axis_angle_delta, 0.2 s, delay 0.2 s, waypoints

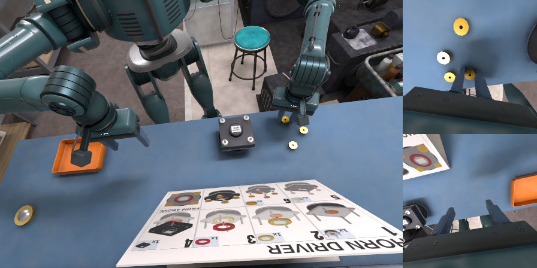R 428 -191 164, -1 0 -100, -34 -94 1, 72. L 491 258 17, 1 0 -100, -68 -74 0, 24. Base. Camera 705 -56 587, -45 8 -89, 41 90 -13

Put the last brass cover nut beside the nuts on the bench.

right position: 0.0 0.0 0.0; rotation: -0.18 -0.54 0.82 0.4
left position: 0.0 -0.1 0.0; rotation: 0.06 0.78 0.62 0.1; gripper: 3.4
base: -0.1 0.0 0.0
